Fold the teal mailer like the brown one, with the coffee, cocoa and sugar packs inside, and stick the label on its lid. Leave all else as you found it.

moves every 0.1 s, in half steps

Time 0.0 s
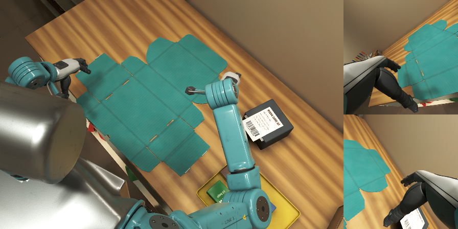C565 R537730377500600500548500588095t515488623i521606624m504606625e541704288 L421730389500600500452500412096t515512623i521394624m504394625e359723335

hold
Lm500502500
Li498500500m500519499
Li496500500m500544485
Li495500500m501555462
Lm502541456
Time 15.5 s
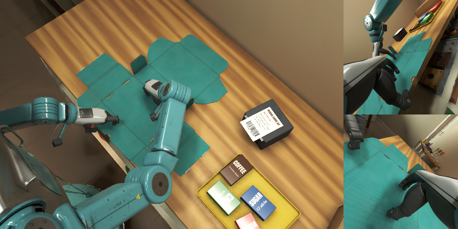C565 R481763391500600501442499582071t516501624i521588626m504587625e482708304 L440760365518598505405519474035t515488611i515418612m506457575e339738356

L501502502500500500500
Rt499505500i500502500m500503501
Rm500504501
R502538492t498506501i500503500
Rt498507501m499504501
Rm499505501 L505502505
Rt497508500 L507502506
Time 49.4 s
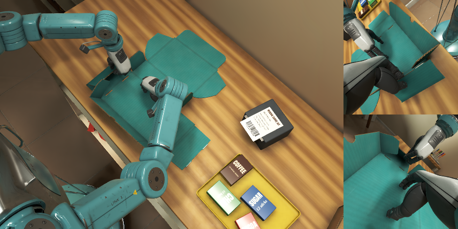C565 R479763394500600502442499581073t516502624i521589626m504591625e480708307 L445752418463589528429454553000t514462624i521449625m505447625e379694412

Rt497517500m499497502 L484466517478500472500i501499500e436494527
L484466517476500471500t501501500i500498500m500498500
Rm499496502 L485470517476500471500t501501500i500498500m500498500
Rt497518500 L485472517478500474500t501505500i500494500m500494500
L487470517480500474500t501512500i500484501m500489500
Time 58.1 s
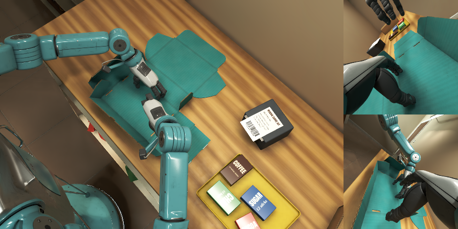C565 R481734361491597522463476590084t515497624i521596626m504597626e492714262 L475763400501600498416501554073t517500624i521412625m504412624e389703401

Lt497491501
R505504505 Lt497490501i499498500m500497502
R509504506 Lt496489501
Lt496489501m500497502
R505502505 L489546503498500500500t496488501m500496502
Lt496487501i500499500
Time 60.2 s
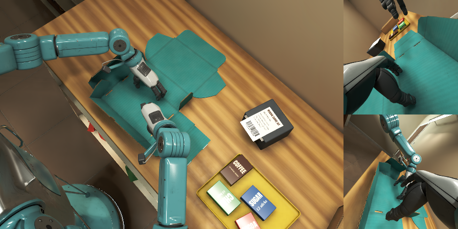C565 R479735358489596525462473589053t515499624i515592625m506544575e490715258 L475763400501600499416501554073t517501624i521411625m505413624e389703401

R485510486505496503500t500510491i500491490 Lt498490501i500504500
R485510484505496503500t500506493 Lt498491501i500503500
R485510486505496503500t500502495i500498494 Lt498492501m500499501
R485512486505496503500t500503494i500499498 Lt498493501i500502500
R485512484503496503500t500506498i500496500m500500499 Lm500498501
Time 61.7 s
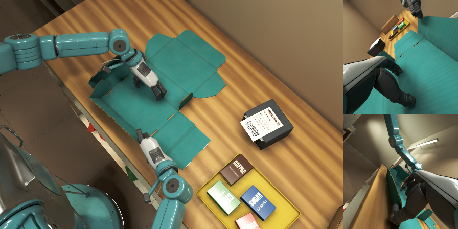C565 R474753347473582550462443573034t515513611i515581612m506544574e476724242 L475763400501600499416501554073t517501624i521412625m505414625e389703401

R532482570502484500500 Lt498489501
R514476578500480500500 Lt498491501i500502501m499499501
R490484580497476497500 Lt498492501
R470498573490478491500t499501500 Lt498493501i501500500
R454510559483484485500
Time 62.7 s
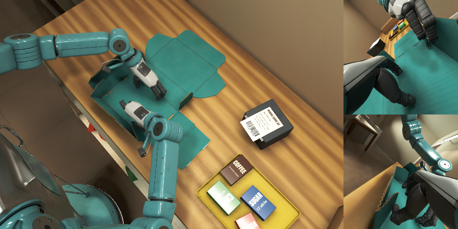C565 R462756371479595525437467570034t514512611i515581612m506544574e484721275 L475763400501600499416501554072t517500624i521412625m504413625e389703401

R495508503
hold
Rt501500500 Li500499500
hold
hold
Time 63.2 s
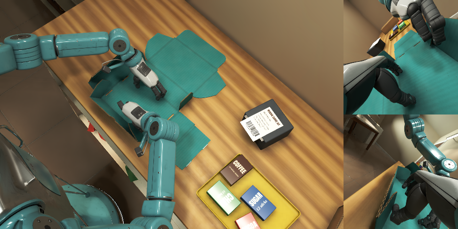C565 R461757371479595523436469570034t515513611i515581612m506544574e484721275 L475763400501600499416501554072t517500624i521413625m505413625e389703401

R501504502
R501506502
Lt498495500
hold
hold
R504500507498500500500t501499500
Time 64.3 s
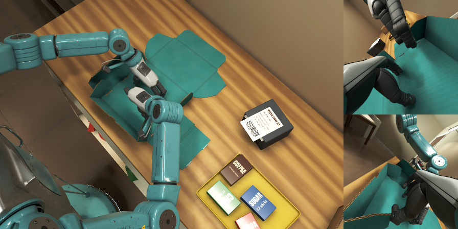C565 R469746378486597518440478577035t516512611i515581612m506544574e488714283 L475763400501600499416501554073t517500624i521412625m505412624e389703401

R575464482493524496500
R588488470495524497500
R594504464497524495500
R593520459498522493500
R589528456498520491500
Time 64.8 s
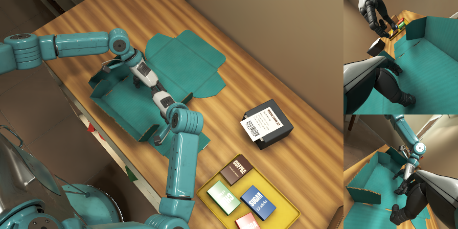C565 R491742369495599516457483589035t515512611i515581612m506544574e494710273 L475763400501600499416501554073t517500624i521412625m505412624e389703401

R585536455499518489500
R583540455499518489500
R576548451499516489500
R566554449499514487500
R549564442501510486500
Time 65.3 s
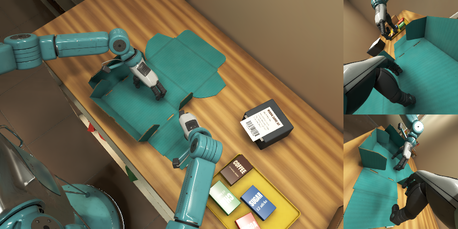C565 R511753355507599515470487594035t515512611i515581612m506544574e494710260 L475763400501600499416501554073t517500624i521412625m505412624e389703401

R535568443503508488500
R519546464502504492500
R509518490
hold
R501504504
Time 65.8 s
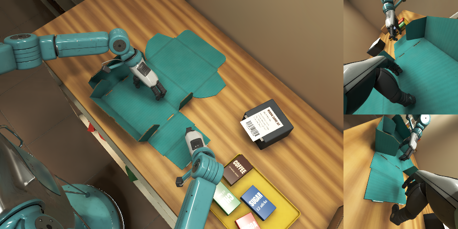C565 R516762347514598517472488595035t515512611i515581612m506544574e492712251 L475763400501600499416501554073t517500624i521412625m505412624e389703401

hold
hold
R500524506
R498540508
R496534509
R491514512
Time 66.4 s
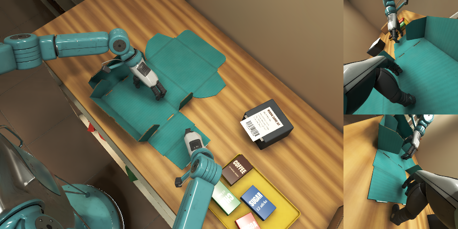C565 R515766348514598517472488595034t514512610i515581612m506544574e491713253 L475763400501600499416501554073t517500624i521412625m505412624e389703401

R485514517t501500501
R485512517
R491512512t503500501
hold
Rt504501501
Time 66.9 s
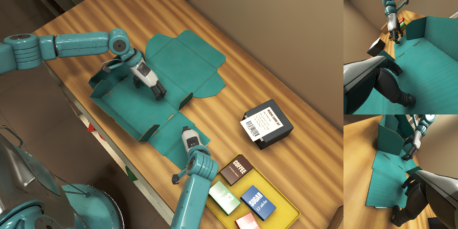C565 R513766349515598516472489595036t512511611i515581612m506544574e491714254 L475763400501600499416501554073t517500624i521412625m505412624e389703401

Rt505502501
R494512507503500503500
R493508504515498508500t506503501
R494502500528494511500
R494498499534494513500t507504500
R495496497536494513500
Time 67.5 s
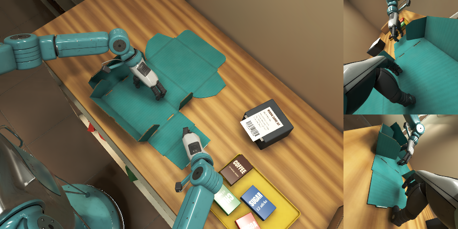C565 R513764349508594534470470590036t513511612i515581612m506544574e489715250 L475763400501600499416501554073t517500624i521412625m505413624e389703401

R497494497536494513500t508504499
R496490499533496510500t508504499
R492482506e492504490
R490474514501500502500t507505499
R487470517493500504500t507505499
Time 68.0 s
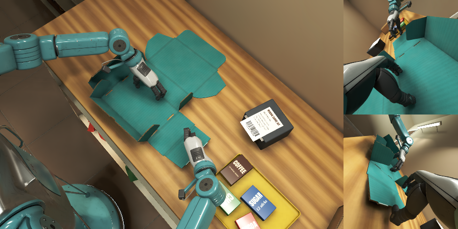C565 R513758349504587549469455584036t515511611i515581612m506544574e486717246 L475763400501600499416501554073t517500624i521412625m505413624e389703401

R485472519490500506500
R483476520492500506500t507505499
R480478522494498507500t507505499
R478480521496494509500
R476484523498492510500t506505499
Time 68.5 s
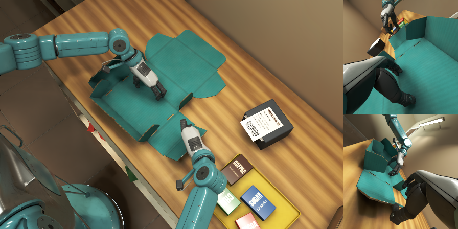C565 R509751352499590543468459585034t516513610i515581612m506544574e490712248 L475763400501600499416501554073t517500624i521412625m505413624e389703401

R472486522498492510500
R469490523498492510500
R469492525497490512500t503502501
R469492525498490510500t500501501
R481494518499494506500t499500501
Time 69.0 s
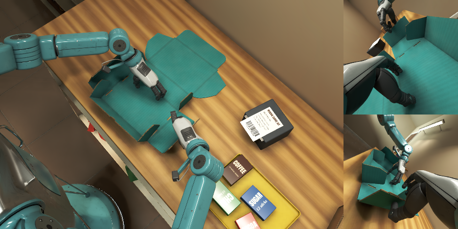C565 R501747357488591541464458583032t519515610i515581612m506544574e492713253 L475763400501600499416501554073t517500624i521412625m505413624e389703401

Rt499500501
R500504506500500502500t499500501
Rt498500500
R500502506t498500500
R488494514497496503500
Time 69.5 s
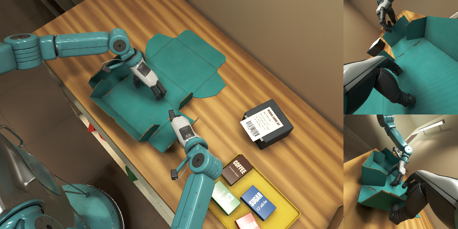C565 R500747358487591540464458583035t516512611i515581612m506544574e492713254 L475763400501600499416501554073t517500624i521412625m505413624e389703401

R474486522495494505500t499501500
R466484531495494505500t499502500
R465484534497496503500
R464486536
R467494535501498502500m500499500
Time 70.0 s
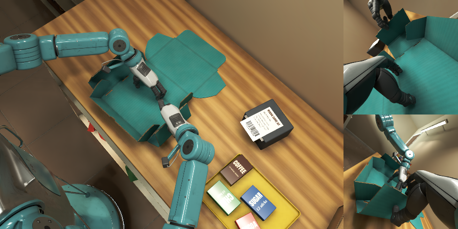C565 R491741364484591537462460583037t513510611i515581612m506545575e493712259 L475763400501600499416501554073t517500624i521412625m505413624e389703401

R478522523511498507500t502504500
R494552509519500513500t503505499m500498499
R507566498521502514500t503502500
R507562496518502509500
R502548500511502505500
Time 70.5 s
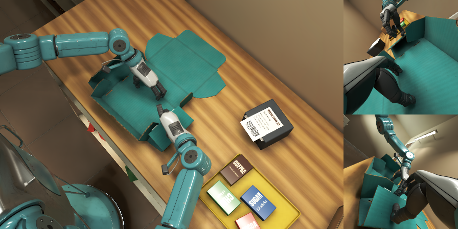C565 R489751365477584550465445576032t515514610i515581612m506543574e486720260 L475763400501600499416501554073t517500624i521412625m505412624e389703401

Rt502499501
Rt501499501
R503508503
hold
Rt500499501
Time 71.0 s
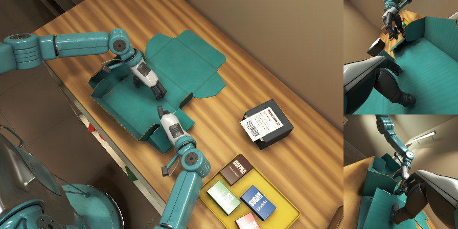C565 R490752365477583551465444575033t516513611i515581612m506543574e484721260 L475763400501600499416501554073t517500624i521412625m505412624e389703401

hold
R513486497492498498500
R531460483481498493500
R538442481476500490500t500499500e555440485
R528438486474500487500e553438493
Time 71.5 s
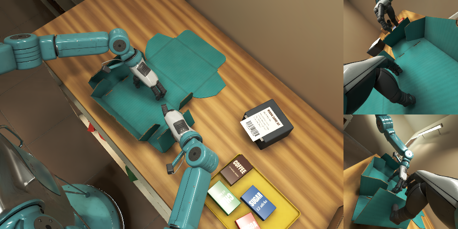C565 R495743361482590539462457582035t516512612i515581612m506543574e491714258 L475763400501600499416501554073t517500624i521412625m505412624e389703401

R515442498472498487500
R502452507472498489500
R500468510480500491500
hold
R503500505
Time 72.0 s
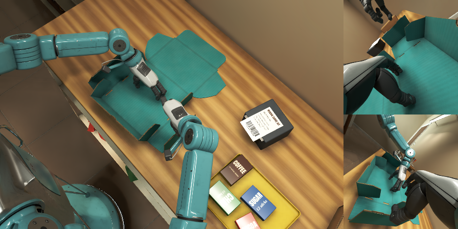C565 R495734361490597524459474587035t516512612i515581612m506543574e499704261 L475763400501600499416501554073t517500624i521412625m505412624e389703401

R503504505498500501500
hold
hold
R506504510500498498500 L489542501
R521506540500492490500 L489526501t498498501i500497501m499496501
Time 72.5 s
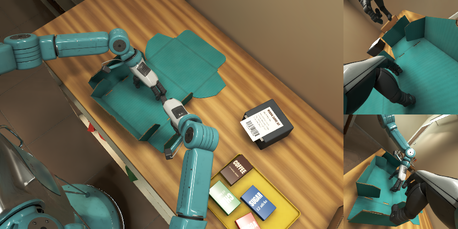C565 R496734362490597523458475587035t516512612i515581612m506543574e499704262 L475763400501600499416501554073t517500624i521412625m504412624e389703401

R537508575499484479500 L488508497t498504501i500492501m499490501
R542510595499478473500 L484498488498502500500t499510500i501485499m500487500
R542508595499478471500 L481494477498504500500t500514498i500490499m500486500
R541506593499478469500 L481490468498506500500i500492499m501487500
R538508586499480471500 L482492467i500496499m500493500e476502513
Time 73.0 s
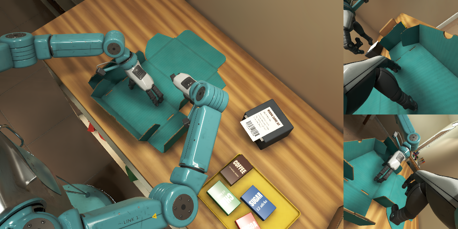C565 R508736386509597522437489577035t516512612i515581612m506543574e497698290 L471761395500600498417501556096t515511623i521396625m504394625e383704403

R525508556500488482500 L479496468500504500500m500498500
L480496466500506500500
L482496465498506500500i500499500
L483498467498504500500
L485510478500504500500
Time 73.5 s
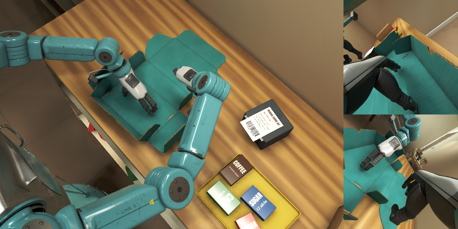C565 R510737391514596523434492575035t516512612i515581612m506543574e495695299 L467760387501600498419502559096t515512623i521394624m504393625e378706406

L491522485
L496534491
L499540496
L496536499
Lt500498501
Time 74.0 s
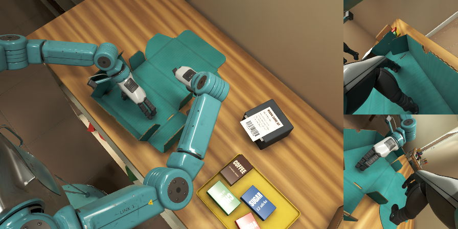C565 R510737390514596523434492575035t516512612i515581612m506543574e495695299 L466763385503600498420504560096t515515622i521394624m504396624e377708404

Lm500497501
Lt500496501m500496501
Lm499495501
Lt500495501
R503500503 Lm499494502
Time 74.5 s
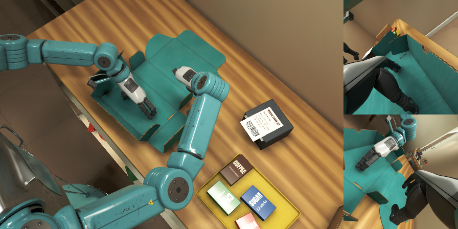C565 R510737390514596523434492575035t516512612i515581612m506543574e495695299 L466763385503600498420504560096t515514622i521394624m505396624e377708404

Lt500494502
Lm499494502
hold
Lt499494501
Lm498493500
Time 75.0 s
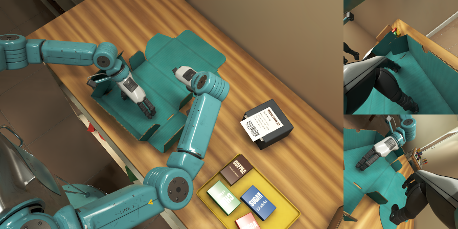C565 R510736391514596523434492575035t516512612i515581612m506543574e495695299 L466763386504600498420505560096t516514622i521394624m505395626e376708405

Ri500501502m500500501 Lt499493501
Rt500496506i501507508m500501512 Lt499493501m498493499
Rt502488511i503516512m499512532 Lt499494501
Rt501481511i504520509m498540546 Lt499495501m498494500
Rt499481506i505515504m498559537 Lm498494500
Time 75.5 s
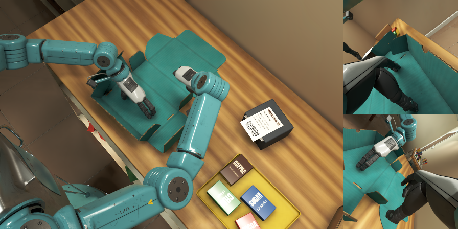C565 R510736391514596523434492575061t517500622i517598624m505555608e495695299 L465763386503600498420503560096t515512622i521394624m505394625e376708405

Rt501488501m499543518
Rt499495499i502502500m500524502
Rm500511499
Lt499494501
Lm499498501
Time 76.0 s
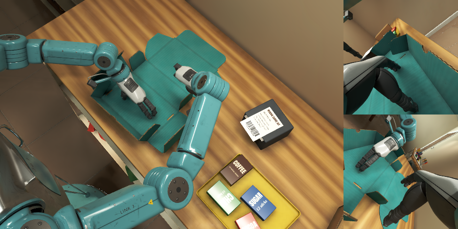C565 R510736391514596523434492575095t516488623i521606624m504605625e495695299 L466763386502600498420503560096t515513622i521394624m504390625e377708405

Lm499499501
Lt499494501m499500501
Lm499501501
Lt499493501m499502501
hold
Lm500503501
Lm500504502
Lt498493502m500505502
R502502500
L496534499m500506502
hold
Lt498492502m500505502
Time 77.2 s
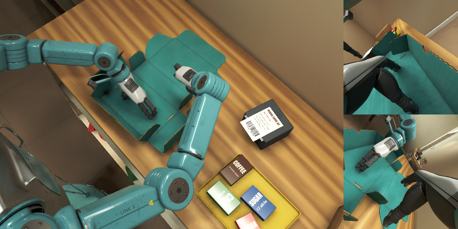C565 R510736390514596523434492575095t516488623i521606624m504606625e495695298 L466763385503600498420504560096t515515622i521394624m504392625e377708404

Lt498492501
Lm500506502
hold
hold
Lm500508503
hold
Lm500509503
Lt497493501m500509503
hold
Lm500509502
Lm500509502
Lm500510502
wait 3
Lm500511502
hold
hold
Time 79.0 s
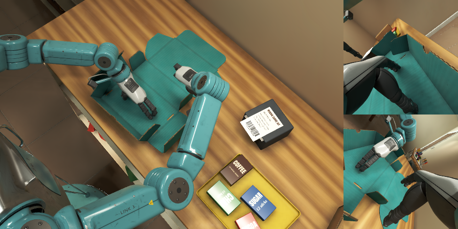C565 R510736390514596523434492575095t516488623i521606624m504606625e495695298 L466763385503600498420504560096t515514621i521394624m504393625e377708404

hold
hold
Lm501512503
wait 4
R503508503t499505501i500499500m500499500 Lm500513502
R503514503t499511501i500494501m500493500
R501518502t500516501i500489501m500488500
R501516502t500513500i500486500m500488500
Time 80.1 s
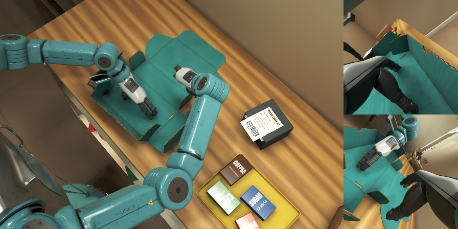C565 R510739390514596523434492575080t515501624i521596625m504597625e495695299 L466763385503600498420504560096t515514621i521394624m504393625e377708404

R501516502t500512500i500488500m500488500
R501516502t500513500i500488500m500488500
R501516502t500514500i500487500m500488500 Lm501514502
R503516503t500513500i500488500m500488500
R503516503t500510500i500488500m500488500
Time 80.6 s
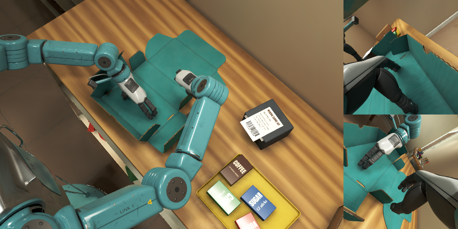C565 R510742390514596523434492575042t515520624i521576625m504578625e494696299 L466763385503600498420504560096t515514621i521394624m504393625e377708404

R501518502t500509500i500488500m500488500
R501518502t500509500i500489500m500488500
R501520502t500502499i500498499m500498499 Lm500514503
R503520503t501513497i500491498m500495499
R504520501t500502500i500498500m500496500
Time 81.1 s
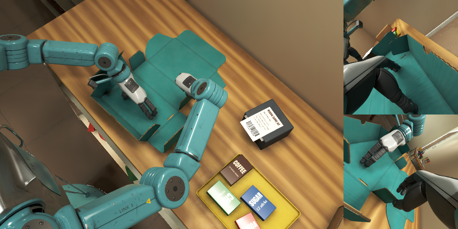C565 R510746391514596523434492575017t516533623i521563624m504566625e493698300 L467763385503600498420504560096t515514621i521394624m504394625e377708404

R502520500t501507498i500495499m500496499
R501520502t499496501i500502501m500499500
R501520502t500502500i500498500m500499500
R501518502t501511497i500492498m500496499 Lm501514502
R501518502t500500501i500499500m500500501
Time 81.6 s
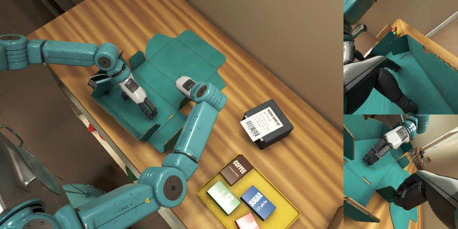C565 R510751390514596523434492575006t516538622i521558624m504562624e491699301 L467763385503600498420504560096t515514621i521394624m504394625e377708404

R503518503t499495502i500504501m500501501 Lt499493501
R503514503
hold
Rt500498500
hold
hold
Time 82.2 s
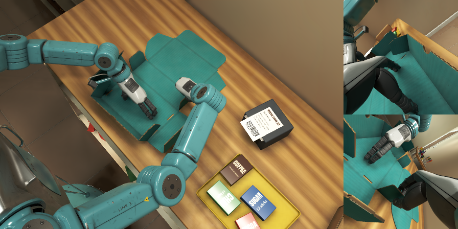C565 R510753391514596523434492575017t515530624i521563625m504563625e491700301 L467763385503600498420504560096t515514621i521394624m504393625e377708404

hold
Rt500501500m500499500
Rt500506500i500496500m500495500
hold
Rt500505500i500495500m500495500
Rt500505500i500495500m500495500
Rt500505500i500495500m500495500
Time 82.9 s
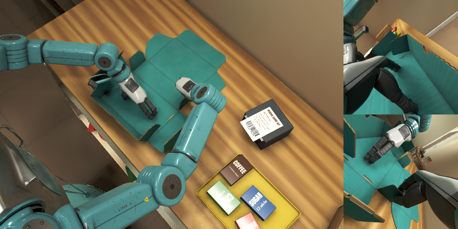C565 R510753391514596523434492575005t515537625i521558625m504557626e491700301 L467763385503600498420504560096t515514621i521394624m504393625e377708404

Rt500505500i500495500m500494500
Rt500500499i500495500m500499500
Rt500503499i500498500m500498499
Rt502516495i500493497m500495497
Rt503527489i499487493m501491495
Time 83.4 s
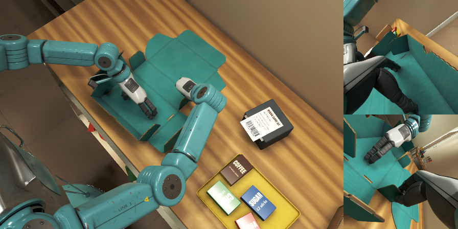C565 R510753391514596523434492575000t515540625i521553625m504554626e491700301 L467763385503600498420504560096t515514621i521394624m504393625e377708404

Rt504532484i499482490m501489494
Rt504530485m501488494
Rt504530485 Lt499493502
hold
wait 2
R496496499
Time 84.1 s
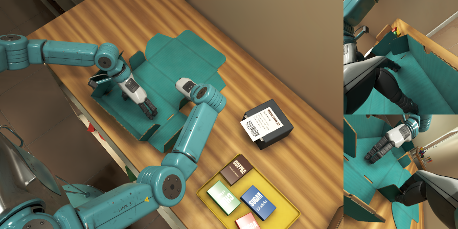C565 R510753390514596523434492575000t514541624i518553624m504554626e491700301 L467763385503600498420504560096t515514621i521394624m504394625e377708404

R484488492
R474482487 Lm500513503
R471484485498500500500
R469488482498502500500e516508461
R467490477498506501500e515508458 Lt498493501
